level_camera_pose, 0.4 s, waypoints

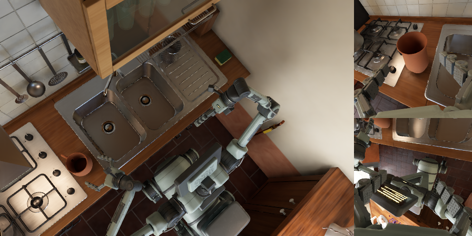R 323 1136 294, -37 88 -31, 71 48 52, 116. L -160 1348 83, -77 55 30, 36 0 93, 116. Camera 1548, 17 95 25, 98 -18 0
R581784323463588469571548552116 L460837271423555530536500593116

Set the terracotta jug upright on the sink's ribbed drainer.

L446848276423556530536500593116
